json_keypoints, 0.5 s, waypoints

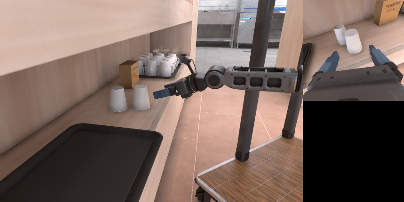R 473 -390 85, 47 -80 -38, -86 -51 -1, 94. Camera 959 324 370, -49 -80 -35, -85 52 -1
{"arm": {"points": [415.9, -294.9, 130.2, 521.8, -361.3, 85.2, 423.6, -419.4, 84.5]}}

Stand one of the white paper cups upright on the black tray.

{"arm": {"points": [442.7, -337.7, 90.3, 550.5, -410.7, 67.4, 455.0, -467.2, 67.0]}}
